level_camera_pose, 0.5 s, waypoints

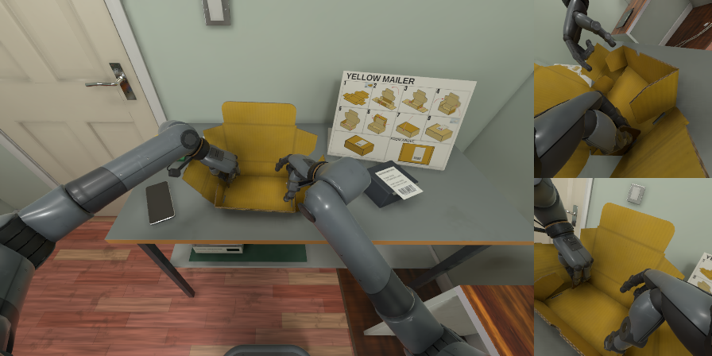R 49 442 399, -35 92 17, -11 -22 97, 53, tips 16 -1 123, 28 94 125, 6 44 75, -13 40 67. L -128 513 479, 1 96 27, -100 -1 7, 0, tips 18 -37 123, 24 -52 125, 6 -51 124, -14 -43 57. Base. Head 0 47. Camera 555, 0 73 68, 100 0 0
R512610350465592517489478597053t500500500i500500500m500500500r500500500 L468628370501596527400499507000t500500500i500500500m500500500r500500500 B500500500 E500500

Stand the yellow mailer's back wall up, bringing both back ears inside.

R516609344461588527524482595054i500499500r500500501 L468630370501597526400499507000t501485495i499512495m500502499
